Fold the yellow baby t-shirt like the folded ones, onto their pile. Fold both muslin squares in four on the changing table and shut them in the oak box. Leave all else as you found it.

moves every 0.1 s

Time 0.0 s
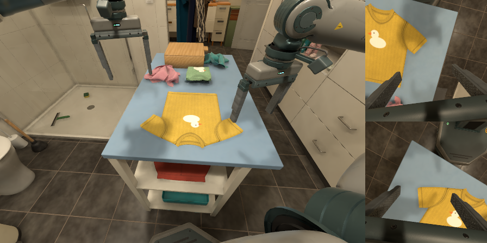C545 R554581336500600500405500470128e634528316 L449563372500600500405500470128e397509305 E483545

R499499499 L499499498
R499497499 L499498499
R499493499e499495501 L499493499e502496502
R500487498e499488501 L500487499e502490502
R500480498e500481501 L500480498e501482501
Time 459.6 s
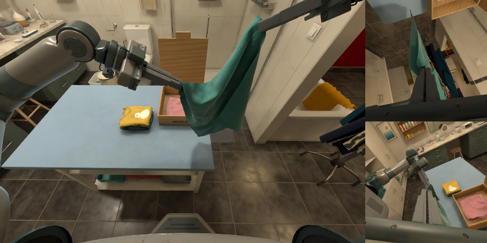C550 R543530350409540495517548586002e648541290 L494567345583554513499478597002e363564312 E500550

R497513495518496502500 L470483501506497509500
R498513496518496501500 L471483501506497509500
R498514496518496502500 L470484501506497509500
R497513496518496502500 L471484501506497509500
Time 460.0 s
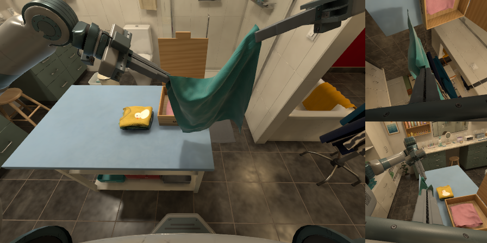C550 R542535349408539499512529595002e650545287 L484562345577561520499471596002e359556308 E500550

R497514496518496502500 L470484501506497509500
R497515496518496501500e505509492 L471484501506497509500e491478489
R497516496518496501500e505509491 L472486501506497509500
R497518496519496501500 L474489501505497509500
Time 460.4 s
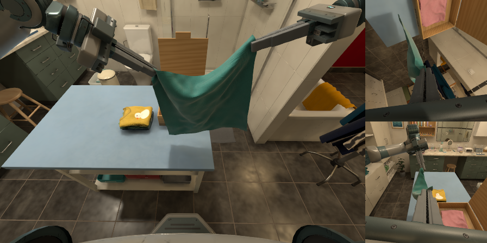C550 R541541348407537503507509599002e652548284 L474557346569567527499464593002e355549304 E500550

R497520497519496501500 L477492500505497508500
R497521498520497500500 L480494500505497507500
R497523499520497500500 L481496500505497507500
R497524498520497500500 L482498499505497507500
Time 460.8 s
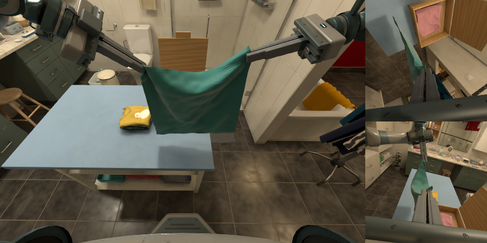C550 R540548347407535508503486599002e654552280 L467555347562571533499459591002e353545301 E500550

R497525498520497500500 L482498498504497507500
R497525498520497500500 L482498498504497507500
R497523499519498500500 L482497499504497506500
R498516498513498500500 L487498499503497505500
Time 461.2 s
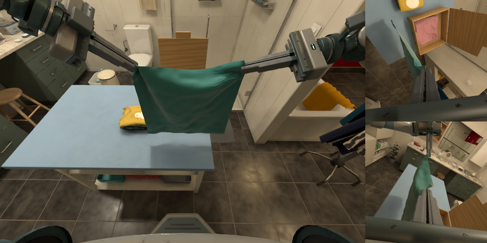C550 R539556347406532512500463593002e656557276 L461554346555574538500454589002e352543299 E500550

hold
hold
hold
R499499499 L500499499
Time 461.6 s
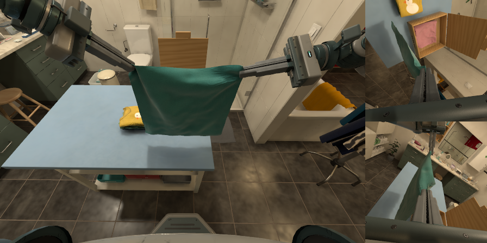C550 R539559347406531513499458591002e656558275 L459554347552575540499453588002e351542299 E500550

R499499499
hold
hold
L501500499
